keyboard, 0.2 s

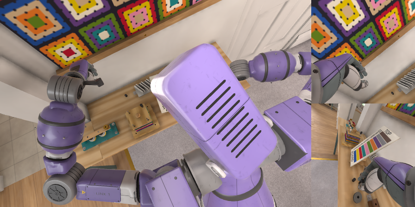R 139 816 342, 2 100 -5, -97 4 23, 6, tips 14 34 125, 24 54 126, 7 56 125, -10 43 56. L -330 527 313, -7 99 16, 32 17 -93, 11, tips 14 -34 124, 23 -60 125, 7 -60 125, -10 -40 66. Base. Camera 926, -15 93 34, 99 16 0

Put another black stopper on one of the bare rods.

R> a41 r12 s16 q1 x6 middle -1 -1 0 L> x1
